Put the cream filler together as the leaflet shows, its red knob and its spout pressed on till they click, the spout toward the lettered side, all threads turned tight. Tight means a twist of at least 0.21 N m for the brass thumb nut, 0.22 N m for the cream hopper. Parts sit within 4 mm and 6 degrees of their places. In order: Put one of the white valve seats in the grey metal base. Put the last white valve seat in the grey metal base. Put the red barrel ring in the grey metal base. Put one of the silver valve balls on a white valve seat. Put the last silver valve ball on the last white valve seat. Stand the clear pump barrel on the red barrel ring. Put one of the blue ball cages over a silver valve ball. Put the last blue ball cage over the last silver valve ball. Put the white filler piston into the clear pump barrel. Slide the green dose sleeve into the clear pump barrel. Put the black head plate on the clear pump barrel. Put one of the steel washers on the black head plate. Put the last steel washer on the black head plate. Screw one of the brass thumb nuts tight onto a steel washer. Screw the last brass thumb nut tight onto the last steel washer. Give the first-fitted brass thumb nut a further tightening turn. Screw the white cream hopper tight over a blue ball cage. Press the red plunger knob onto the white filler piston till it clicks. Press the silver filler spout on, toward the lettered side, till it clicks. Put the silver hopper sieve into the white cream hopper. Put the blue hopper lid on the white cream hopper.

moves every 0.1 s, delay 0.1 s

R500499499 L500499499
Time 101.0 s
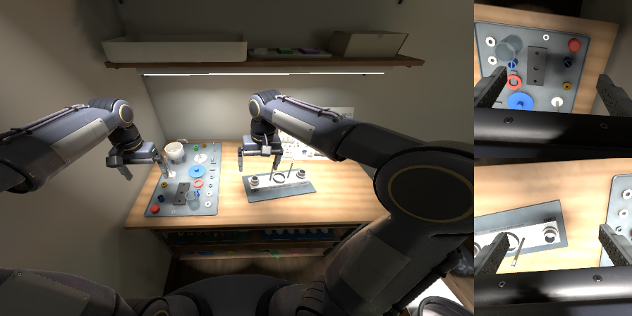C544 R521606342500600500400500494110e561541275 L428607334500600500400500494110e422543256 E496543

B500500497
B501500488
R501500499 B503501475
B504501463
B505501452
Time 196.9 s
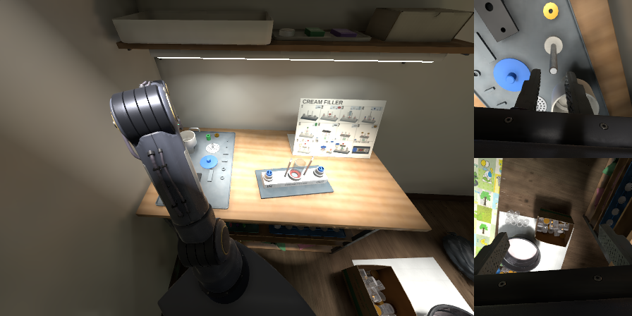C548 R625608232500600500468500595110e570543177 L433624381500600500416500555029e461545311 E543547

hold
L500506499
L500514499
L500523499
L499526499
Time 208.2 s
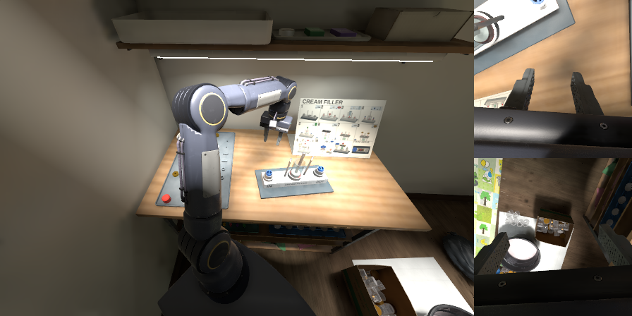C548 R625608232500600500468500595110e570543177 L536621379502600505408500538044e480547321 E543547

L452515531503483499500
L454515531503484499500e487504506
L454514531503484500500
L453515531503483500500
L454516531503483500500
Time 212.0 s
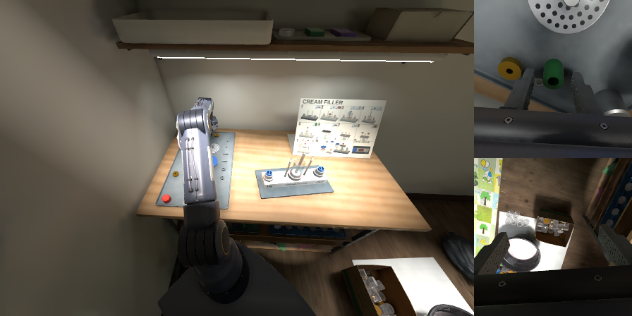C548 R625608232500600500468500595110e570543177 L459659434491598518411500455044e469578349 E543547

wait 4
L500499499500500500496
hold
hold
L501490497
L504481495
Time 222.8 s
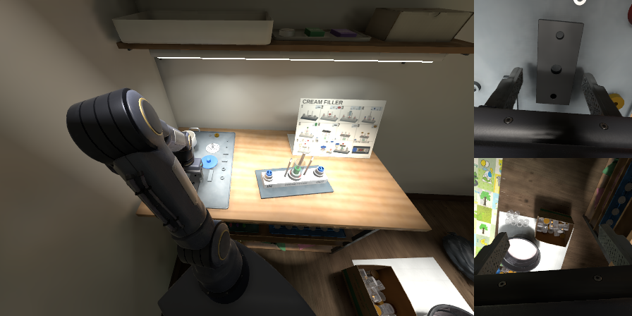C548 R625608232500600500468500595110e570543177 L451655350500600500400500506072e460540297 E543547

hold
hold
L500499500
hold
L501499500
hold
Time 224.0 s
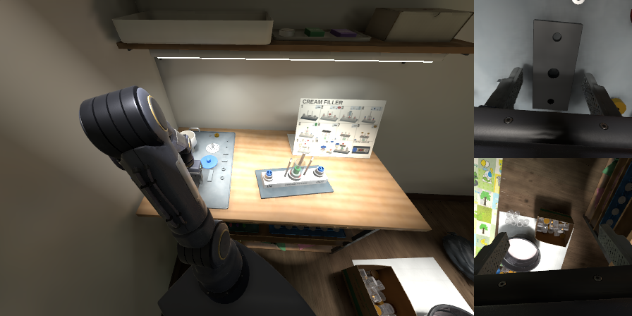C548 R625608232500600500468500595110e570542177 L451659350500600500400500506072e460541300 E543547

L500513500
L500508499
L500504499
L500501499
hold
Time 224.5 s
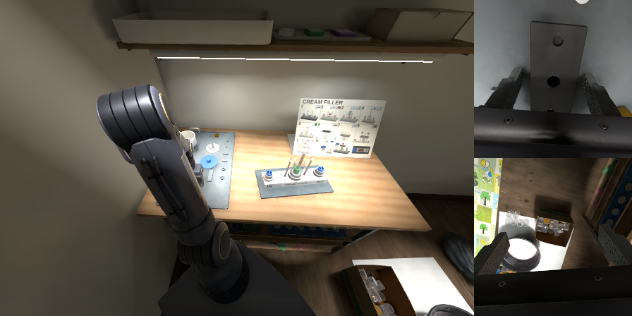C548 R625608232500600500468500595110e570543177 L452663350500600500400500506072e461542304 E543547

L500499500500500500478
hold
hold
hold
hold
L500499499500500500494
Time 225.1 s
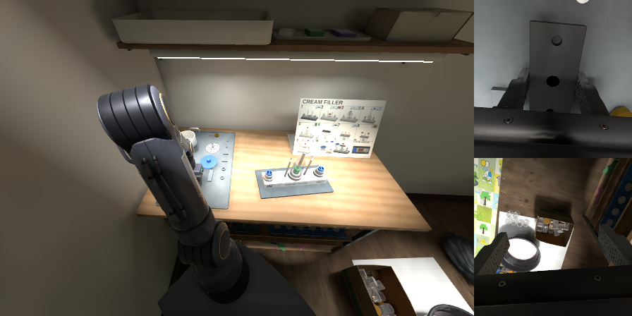C548 R625608232500600500468500595110e570542177 L452663350500600500400500506054e461542304 E543547

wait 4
L499500499
hold
hold
hold
L501491499
L504481500
L516474501
L529472501500502500500
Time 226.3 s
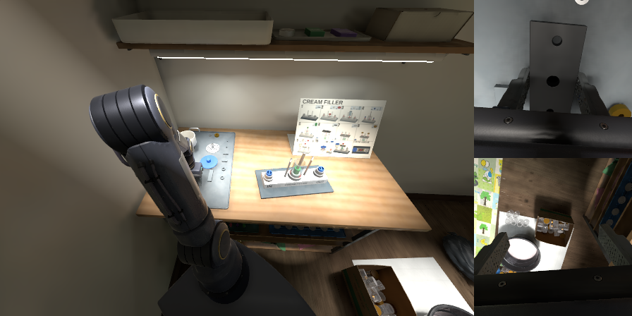C548 R625608232500600500468500595110e570542177 L453658350500600500400500506054e460540298 E543547

L539471501500507500500
L544472502500512500500
L546473502500515500500
L546474503500518500500
L545475503500519499500
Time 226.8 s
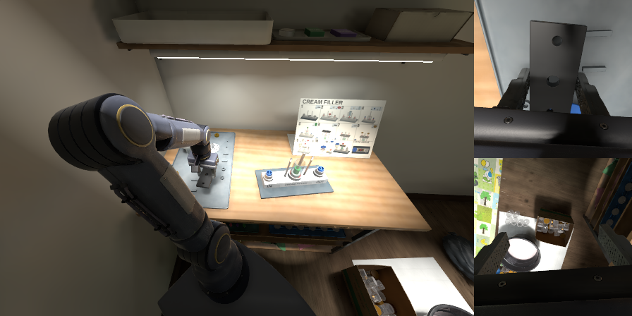C548 R625608232500600500468500595110e570542177 L474644351499600500403499524054e456540290 E543547

L544476502500519499500
L544475502500519499500
L544475502500519500500
L545474502500519500500
L544474502500518500500
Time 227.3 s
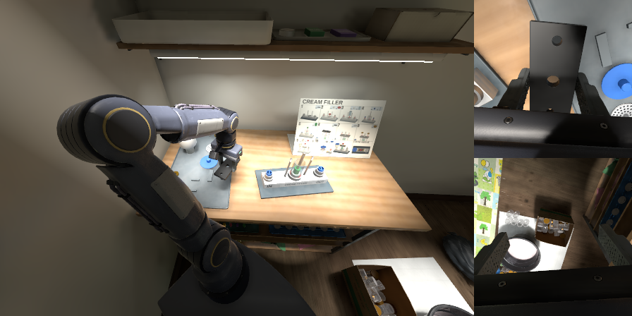C548 R625608232500600500468500595110e570543177 L497631353500600501417499556054e458540294 E543547

L544473502499519500500
L543473502499519499500
L544474502500519499500
L545475502501519500500
L547479502500519500500
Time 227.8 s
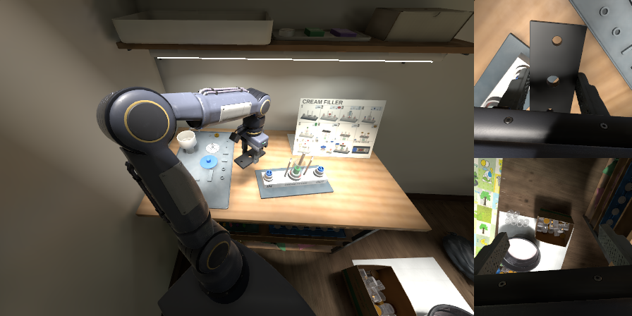C548 R625608232500600500468500595110e570543177 L521617354500600500440500580054e466541303 E543547

L548484502500519500500
L549489502500519499500
L551492502500519499500
L551495502500519499500
L551497501500518500500
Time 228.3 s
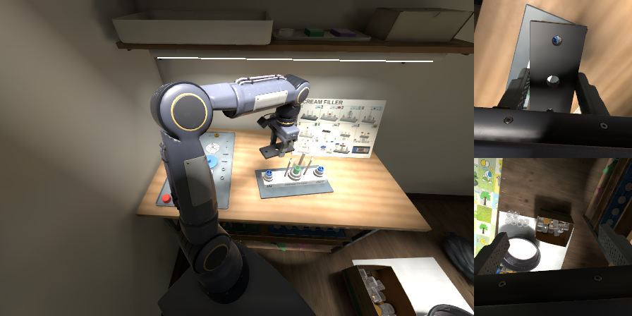C548 R625608232500600500468500595110e570543177 L546611355500600500471500596054e483544315 E543547

L549500501501515500500
L544502501501510500500
L532504501500506499500
L520506501
L508504500
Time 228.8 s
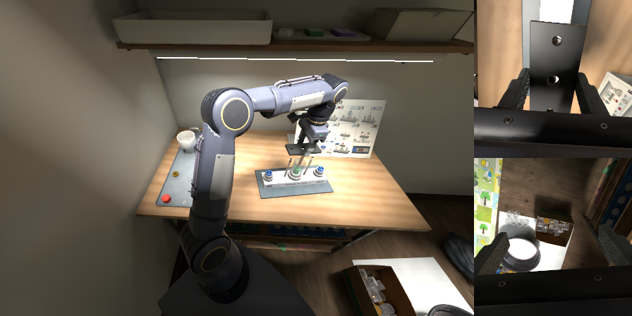C548 R625608232500600500468500595110e569543177 L568612356500600500491500600054e499550321 E543547

L502501499
hold
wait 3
L498499500
hold
L498499500
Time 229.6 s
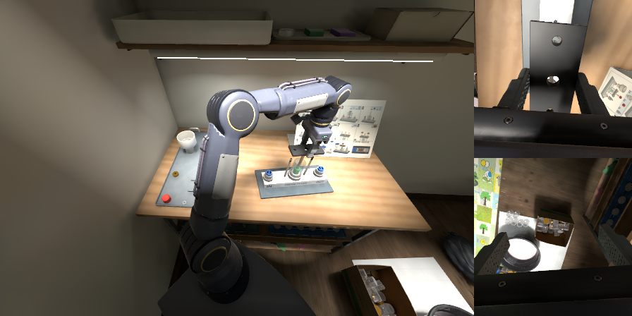C548 R625608232500600500468500595110e569543177 L570613356500600500491500600054e499550321 E543547

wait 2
L499500499
L499503499
L499505500
L499505500
L499505499
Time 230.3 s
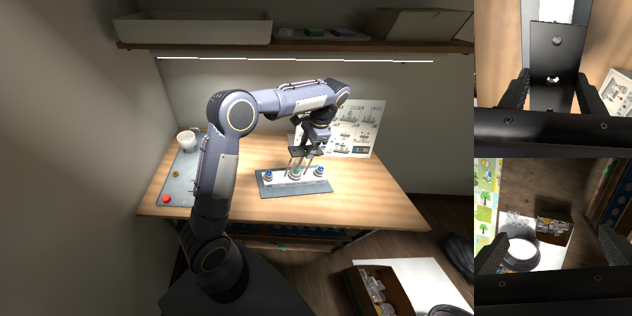C548 R625608232500600500468500595110e569543177 L570615356500600500491500600054e499550321 E543547

L499505499
L499505500
L499505500
L498505499
L499505499
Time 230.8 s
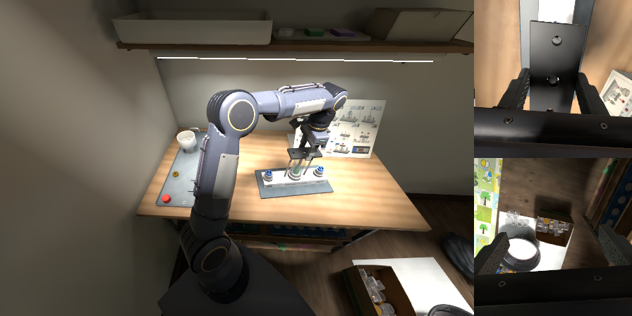C548 R625608232500600500468500595110e569543177 L570618356500600500491500600054e499551322 E543547

L499505500
L499505500
L499505500
L499505499
L499505499
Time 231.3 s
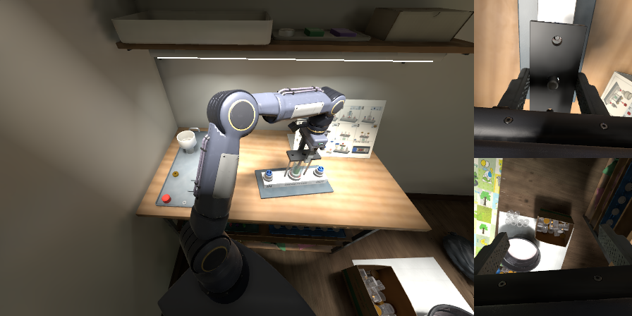C548 R625608232500600500468500595110e569543177 L570621356500600500491500600054e500551322 E543547

L499505500
L499505500
L499505499
L499505499
L499505500
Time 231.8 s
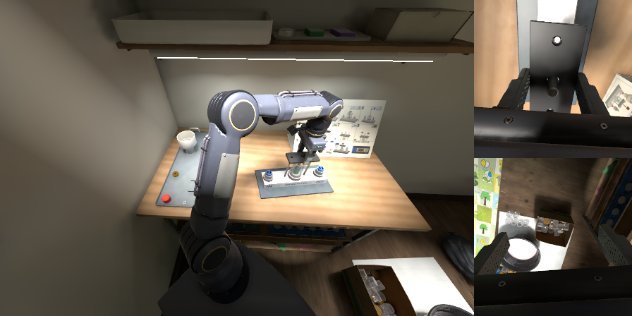C548 R625608232500600500468500595110e569543177 L570624356500600500491500600054e500551323 E543547

L499505500
L499505499
L499505499
L499505500
L499505500
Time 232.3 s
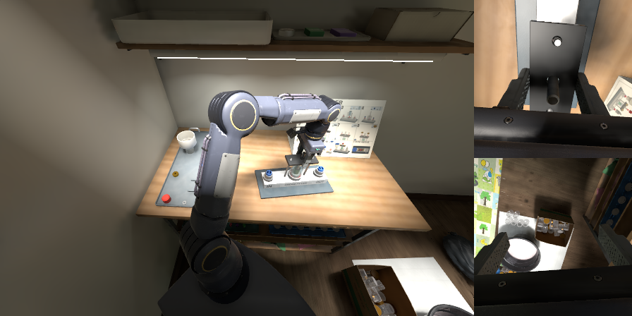C548 R625608232500600500468500595110e569543177 L570627356500600500491500600054e500552323 E543547

L499505499
L499505499
L499504500
hold
hold
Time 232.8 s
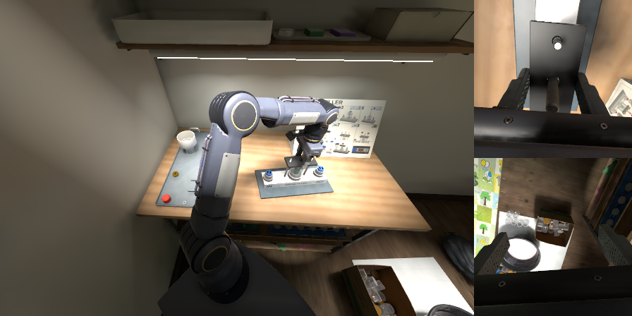C548 R625608232500600500468500595110e569543177 L570630356500600500491500600054e500552324 E543547

hold
L499499499501500500510
L499499499501500500507
L499499499500500500500
hold
hold
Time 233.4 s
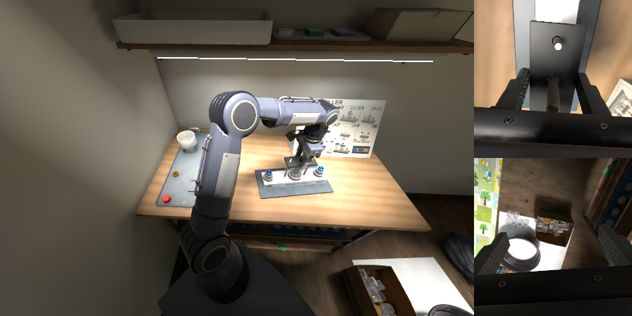C548 R625608232500600500468500595110e569543177 L570630356500600500491500600061e500552323 E543547

hold
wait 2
L499490500
L499479500
L500467499
L499462499
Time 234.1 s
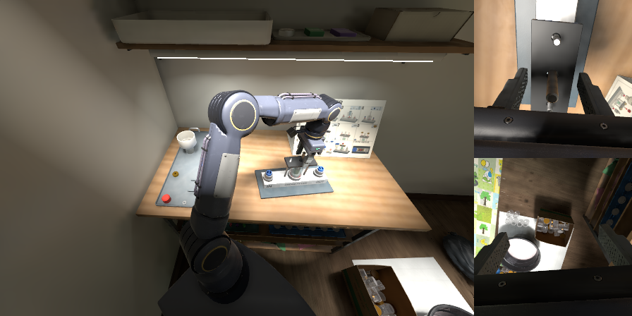C548 R625608232500600500468500595110e569543177 L570623356500600500491500600061e500551322 E543547

L494468498
L485480497500500500473
L472493494500497500500
L461502491500494500500
L452509489500489500500
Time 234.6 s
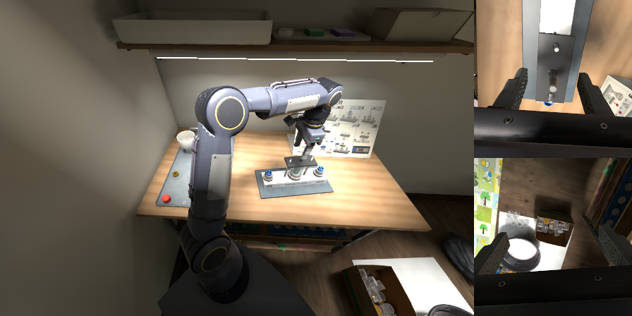C548 R625608232500600500468500595110e569543177 L559614353500600501487499599059e490546317 E543547

L450512488500484500500
L448514488500481500500
L450514488500481500500
L450514489499481500500
L450514488499481500500
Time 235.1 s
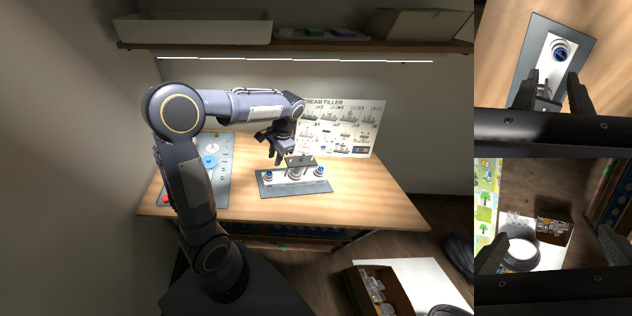C548 R625608232500600500468500595110e570543177 L534621348501600501456500590034e470541306 E543547

L450515488500481501500
L449516488500480501500
L450516489500480500500
L451515489500481500500
L451515488500481500500
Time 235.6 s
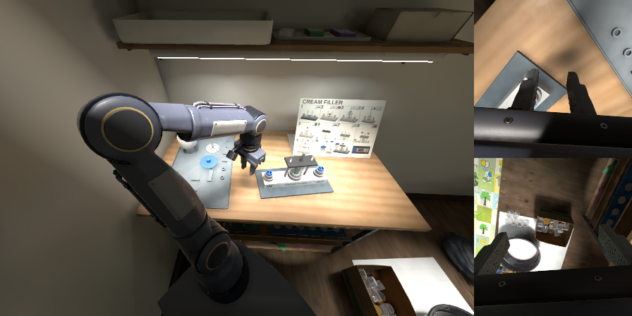C548 R625608232500600500468500595110e570542177 L508630342500600501428500569034e456540293 E543547

L450516488500481500500
L451517489500481500500
L451518489499480501500
L452520489499480501500
L453521489500481500500
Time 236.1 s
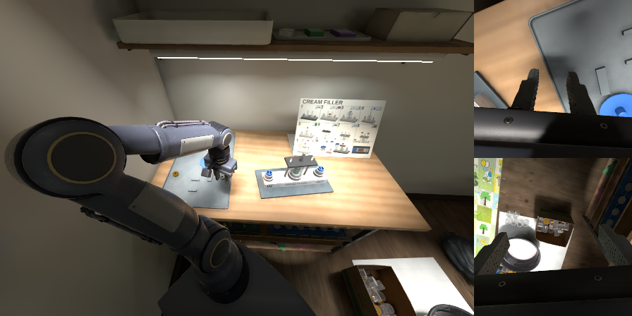C548 R625608232500600500468500595110e570542177 L483639337500600500408500540034e449541279 E543547

L453521489500481500500
L453521489500481501500
L452523490500483501500
L452524489500485500500
L454524490500491500500
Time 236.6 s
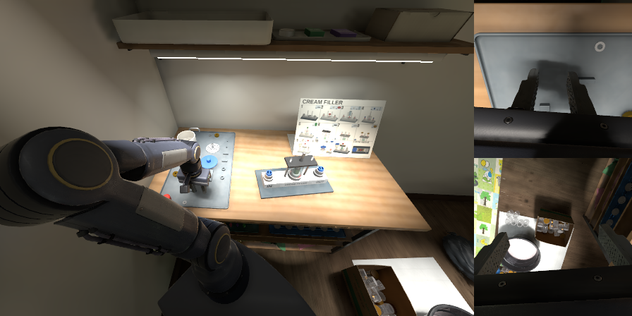C548 R625608232500600500468500595110e570542177 L459651331501600500400501509034e451541274 E543547

L460522491500496501500
L471518494
L481514496
L491508499
hold
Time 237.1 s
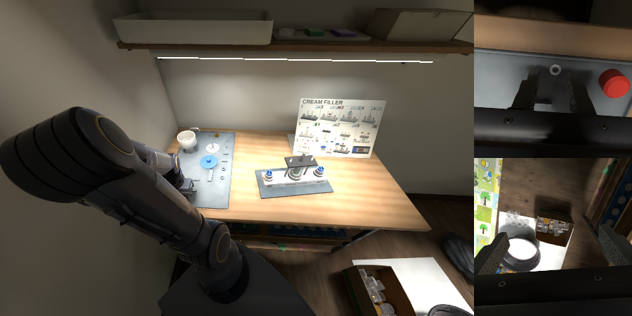C548 R625608232500600500468500595110e570543177 L445660328500600500400500506034e454540281 E543547

hold
hold
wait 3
L501500499
hold
hold
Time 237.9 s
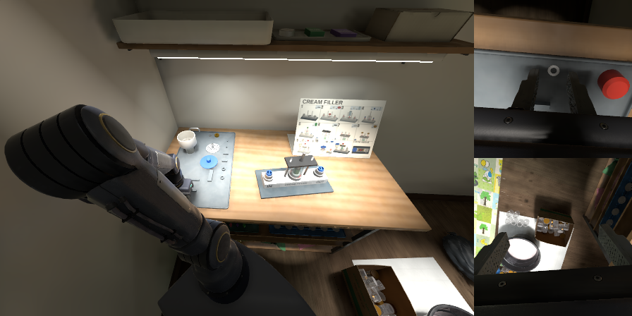C548 R625608232500600500468500595110e570542177 L445660329500600500400500506034e454540282 E543547

hold
L500501500
L500503500
L500505500
L500506499
L499506499
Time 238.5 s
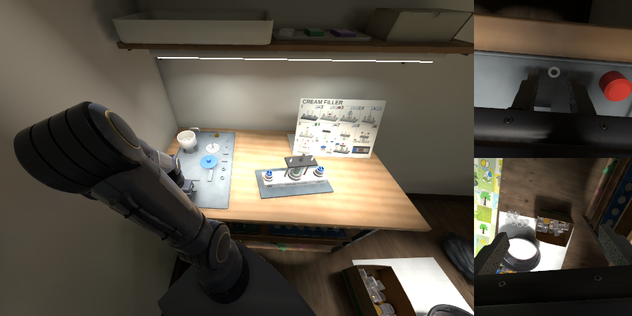C548 R625608232500600500468500595110e570542177 L445662329500600500400500506034e455539284 E543547

L499506499
L499505500
L500504499
L500503500
hold
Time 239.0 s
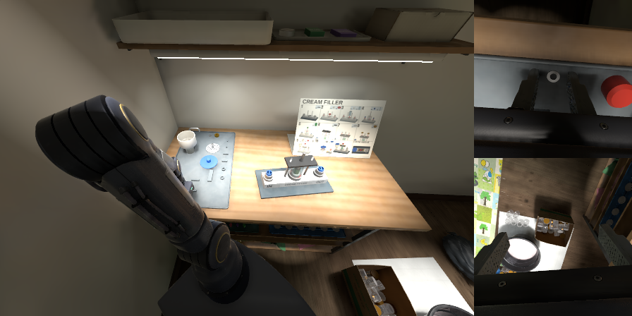C548 R625608232500600500468500595110e570543177 L445664328500600500400500506034e456540289 E543547

L500501500
L500501500
L500501499
L500501499
L500500500
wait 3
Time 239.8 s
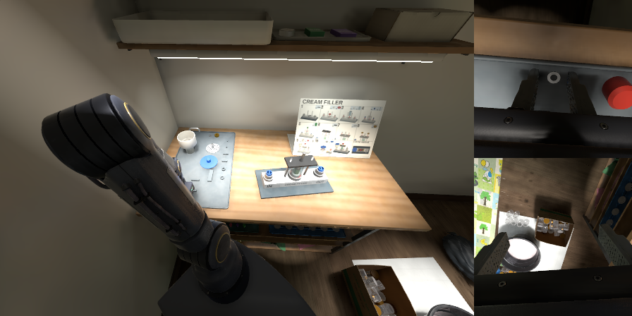C548 R625608232500600500468500595110e570543177 L445665328500600500400500506034e457540289 E543547

hold
hold
L500500499500500500476
hold
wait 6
L499500500500500500494
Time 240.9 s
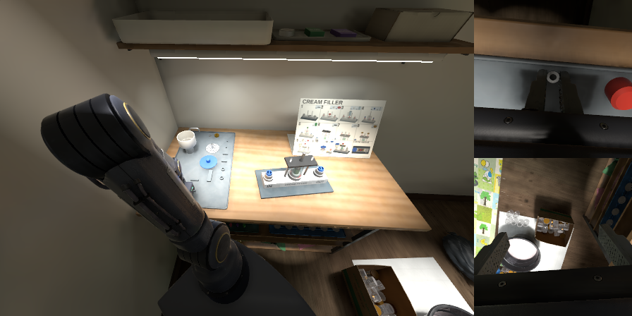C548 R625608232500600500468500595110e570542177 L445665328500600500400500506014e457540289 E543547

hold
L500500500500500500494
hold
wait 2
L501491500
L504483501
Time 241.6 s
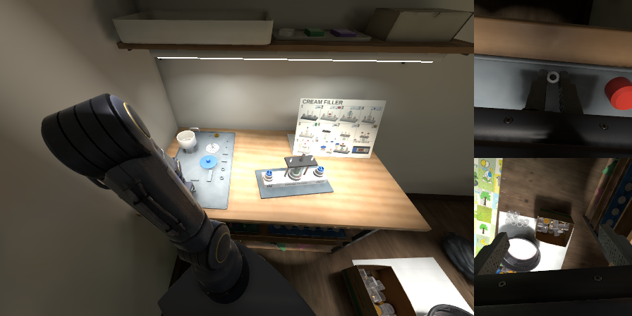C548 R625608232500600500468500595110e570542177 L446664328500600500400500506014e456539287 E543547

L515477503
L527475506
L538475508500499500500
L544476510
L548476511500498499500
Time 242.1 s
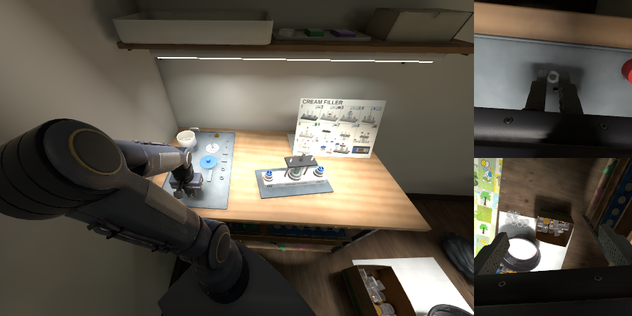C548 R625608232500600500468500595110e570542177 L460651332499600500400499505014e451540275 E543547

L548477512500498499500
L548478512500498499500
L549479512500497499500
L549479512
L549479512500498499500
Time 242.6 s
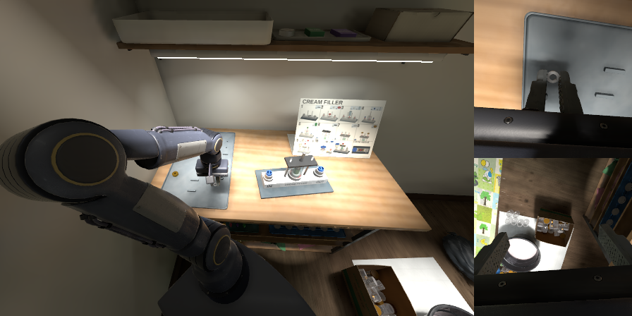C548 R625608232500600500468500595110e570543177 L486640338499600500400499501014e451541281 E543547

L548479512500498499500
L548480512500497499500
L549483512
L550485512500498500500
L551486512500498500500
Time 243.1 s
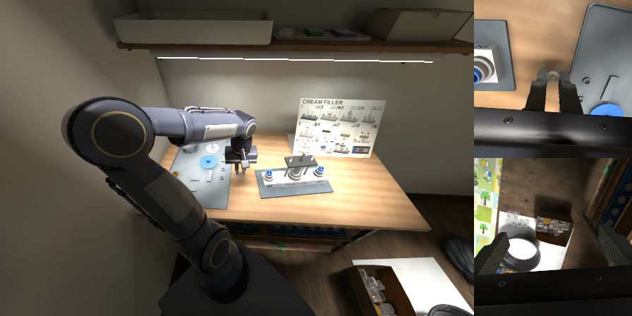C548 R625608232500600500468500595110e570543177 L511630344500600500400500497014e459540296 E543547

L552486512500498500500
L550486512500498499500
L550486512501498499500
L551487512501498499500
L551488511500498500500
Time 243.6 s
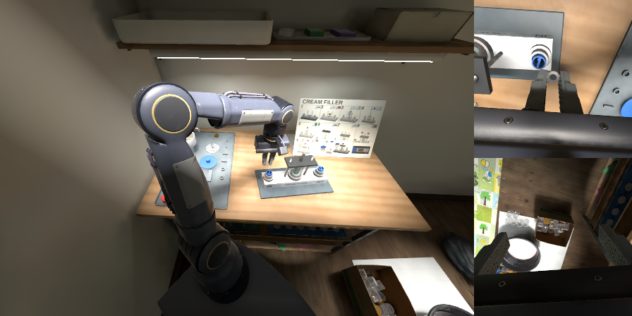C548 R625608232500600500468500595110e570543177 L538623350500600500400500493014e474543311 E543547

L547490510500498500500
L541492509
L531496507
L521499505
L509500502
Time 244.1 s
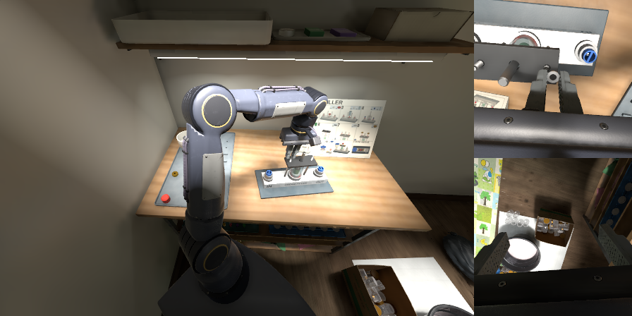C548 R625608232500600500468500595110e569543177 L558620355499600500400499491014e489547319 E543547

hold
hold
hold
L499500500500499500500
L499501500
L499503499
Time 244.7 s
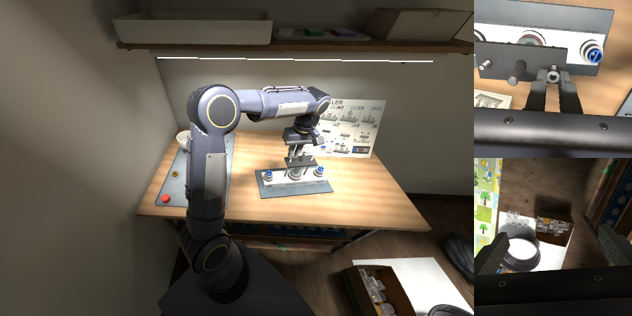C548 R625608232500600500468500595110e569543177 L558620355500600500400500490014e490547320 E543547

L499505499
L499505500
L499503500
L499502499
L499501499
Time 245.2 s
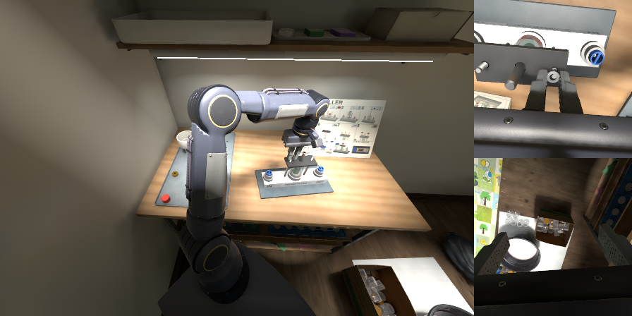C548 R625608232500600500468500595110e569543177 L558623355500600500400500490014e490548320 E543547

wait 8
L498500500
hold
L497500500
hold
hold
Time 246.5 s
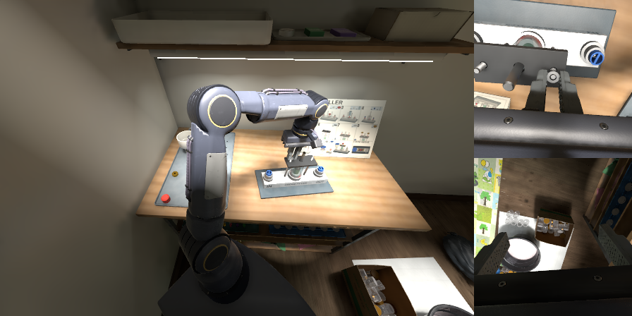C548 R625608232500600500468500595110e569543177 L558623355500600500400500490014e490548320 E543547

L499500499
hold
L500499499
L500499500
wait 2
L498499500
hold
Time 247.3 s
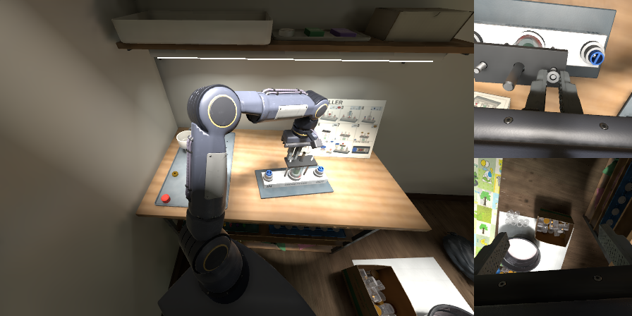C548 R625608232500600500468500595110e569543177 L558623355500600500400500490014e490548320 E543547

L499500499
L499503499
L499505499
L499505499
L499505499
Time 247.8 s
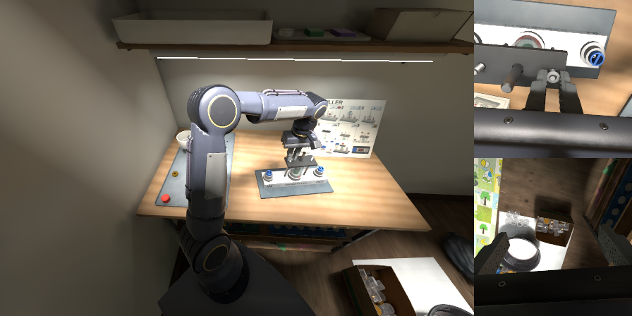C548 R625608232500600500468500595110e569543177 L558624355500600500400500490014e490548320 E543547

L499505500
hold
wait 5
L498499499
hold
hold
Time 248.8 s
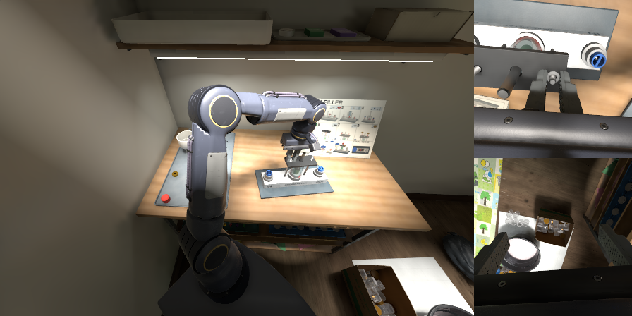C548 R625608232500600500468500595110e569543177 L558626355500600500400500490014e490548320 E543547

L498499499500500500510
L498499499500500500509
hold
hold
hold
hold
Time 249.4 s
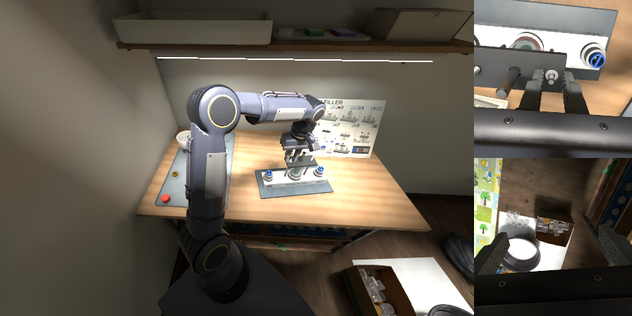C548 R625608232500600500468500595110e569543177 L558626355500600500400500490023e490548320 E543547

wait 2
R499497499 L499498499
R499492499e500492501 L499492500e501493501
R499484500e500483501 L500484500e501484501
R499477500e501477501 L500477500e501478501
R499473500e501478500 L499473499e500477500
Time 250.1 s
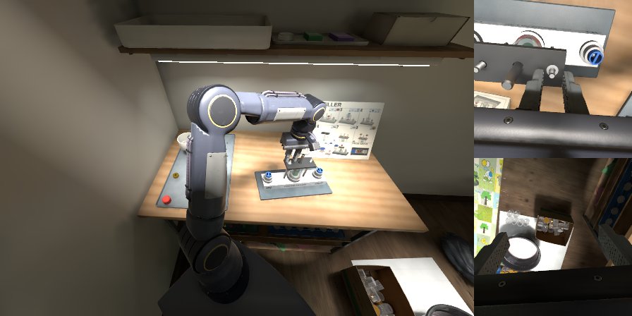C548 R625608232500600500468500595110e569543177 L558626355500600500400500490023e490548320 E543547

R499472499e500478500 L499472499e500477499
R499475499e500478500 L499474499e500478500
R499478499e500478501 L499478500e501479501
R499478500e500478501 L499478500e501478501
R499478500e500478501 L499478499e501479500
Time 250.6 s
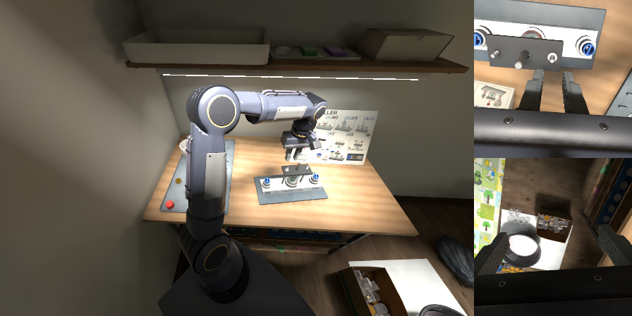C548 R625607232500600500468500595110e569543177 L558624355500600500400500490023e490548320 E543547

R499480499e500479501 L499480499e501480501
R499484499e501478501 L499484500e502480502
R499492499e501485501 L499492500e502487502
hold
hold
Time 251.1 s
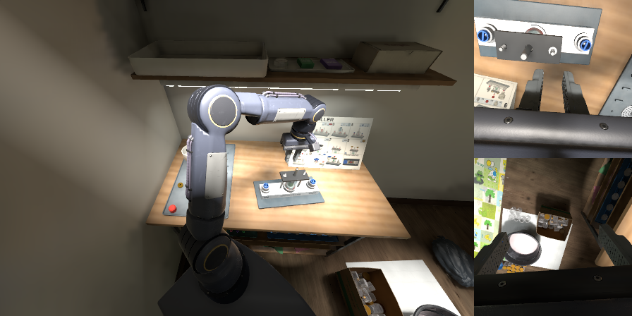C548 R625609232500600500468500595110e569542177 L558626355500600500400500490023e490548320 E543547

hold
hold
L499499499 B500500499
B503501491
B509502474
B516504456
